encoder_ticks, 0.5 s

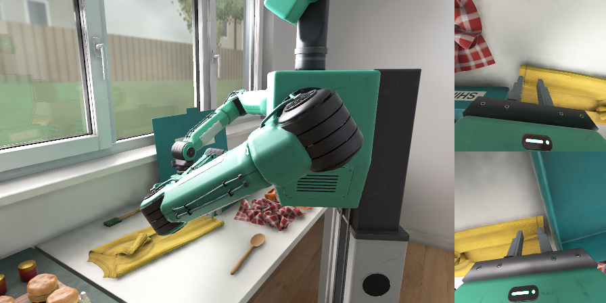R joints 84 66 -114 118 76 -65 -87, 440 -338 55, -5 3 -100, -62 -79 1, 30. L joints 56 -16 -93 88 54 -94 65, 321 -255 55, 4 -4 -100, 62 79 -1, 29. Torso joints 692. Base. Camera 182 770 543, 9 -97 -24, -100 -9 0
3005,2803,747,3392,2916,1304,1057,30,2681,1860,992,3052,2662,976,2792,29,692,0,0,2048

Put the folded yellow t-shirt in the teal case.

2975,2799,737,3379,2883,1334,1057,30,2662,1865,971,3035,2640,1007,2780,29,692,0,0,2048
